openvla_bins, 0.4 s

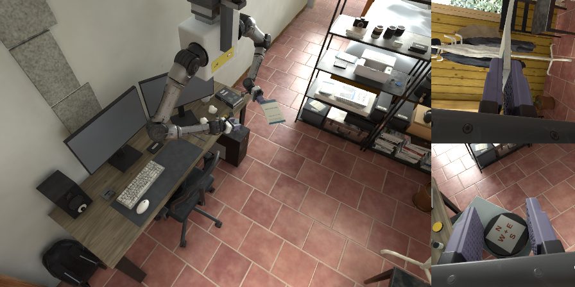R 122 -123 1564, 78 -16 61, 54 67 -51, 48. L 310 -281 1698, 44 77 -47, -3 53 84, 7. Base. Camera 2317, -1 -60 -80

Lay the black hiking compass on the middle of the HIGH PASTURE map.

128 128 128 128 128 128 115 128 128 128 128 128 128 0 129 120 126
